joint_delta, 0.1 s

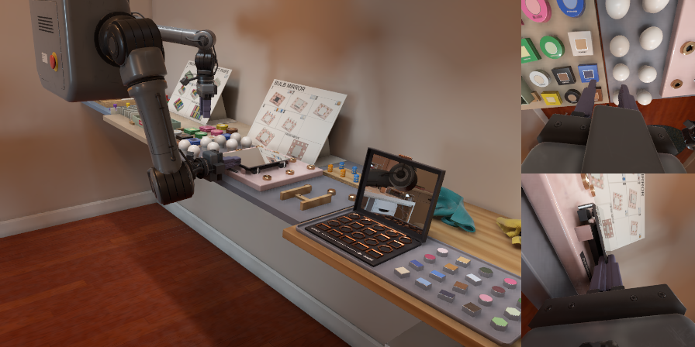R joints 6 21 -72 96 69 -6 106, 462 -74 52, 100 3 0, 0 0 100, 4. L joints 90 40 -96 83 -84 1 116, 550 270 141, 0 0 -100, -30 -96 0, 42. Torso joints 497. Base. Camera -419 -1295 543, 59 73 -33, 79 -62 5

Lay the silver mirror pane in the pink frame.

R498496501479498515515496
